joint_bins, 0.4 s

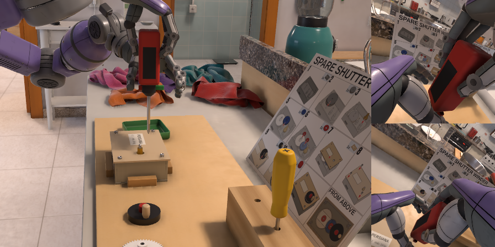R joints 142 24 -84 104 -105 96 -98, 522 -7 282, -2 0 -100, 100 -8 -2, 36, tips 16 20 124, 22 71 126, 4 71 125, -12 71 122. L joints 80 38 -39 117 62 -57 73, 533 -10 209, -7 -84 -54, -100 9 0, 84, tips 15 2 125, 21 -97 125, 4 -97 126, -13 -97 122. Torso joints 354. Base. Camera 414 -905 445, 19 92 -33, 98 -19 3

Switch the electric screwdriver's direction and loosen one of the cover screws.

128 128 128 128 128 128 128 54 128 128 128 128 128 128 128 128 128 128 128 128 130 144 141 130 152 125 119 225 128 129 127 128 128 128 128 128 128 128 128 128 128 128 128 128
